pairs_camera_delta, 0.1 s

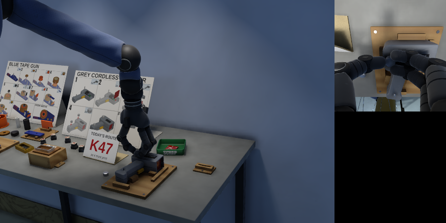R -108 151 1442, 5 94 34, 85 14 -51, 6, tips 0 -19 158, 15 9 160, -15 10 160. Camera 1520, -5 -94 -34

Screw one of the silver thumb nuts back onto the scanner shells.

position x=+0 y=-1 z=+0 rotation rx=+1.2 ry=+23.5 rz=+8.1 grip=-6 thumb thumb_x=+0 thumb_y=+5 thumb_z=-2 index index_x=+0 index_y=-5 index_z=-2 middle middle_x=+0 middle_y=-4 middle_z=-2
